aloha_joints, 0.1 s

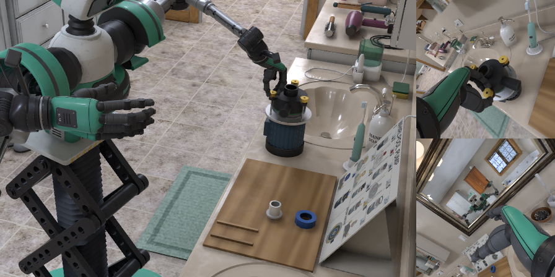R joints 20 51 40 117 -80 68 -112, 426 -334 585, 31 95 -4, 95 -31 6, 96, tips 15 -12 123, 21 106 124, 4 106 125, -13 107 122, -28 104 102. L joints 59 106 -64 124 56 -78 93, 361 518 227, -2 0 -100, -42 -91 1, 19, tips 16 -29 124, 24 -63 125, 6 -63 125, -10 -40 65, -21 -39 59. Torso joints 287. Base. Camera 1015 -1106 1077, -41 75 -51, 87 50 4
[1.037, 1.851, -1.123, 2.162, 0.972, -1.366, 1.617, 0.20, 0.016, -0.029, 0.124, 0.024, -0.063, 0.125, 0.006, -0.063, 0.125, -0.010, -0.040, 0.065, -0.021, -0.039, 0.059, 0.351, 0.883, 0.691, 2.041, -1.405, 1.179, -1.952, 1.00, 0.015, -0.012, 0.123, 0.021, 0.106, 0.124, 0.004, 0.106, 0.125, -0.013, 0.107, 0.122, -0.028, 0.104, 0.102, 0.287, 0.000, 0.000, 0.000]

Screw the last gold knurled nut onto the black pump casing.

[1.029, 2.012, -1.182, 2.171, 1.083, -0.936, 1.138, 0.03, 0.016, -0.048, 0.118, 0.023, -0.053, 0.122, 0.006, -0.054, 0.122, -0.010, -0.040, 0.062, -0.020, -0.039, 0.056, 0.351, 0.884, 0.688, 2.041, -1.406, 1.178, -1.952, 1.00, 0.015, -0.012, 0.123, 0.021, 0.106, 0.124, 0.004, 0.106, 0.125, -0.013, 0.107, 0.122, -0.028, 0.104, 0.102, 0.287, 0.000, 0.000, 0.000]
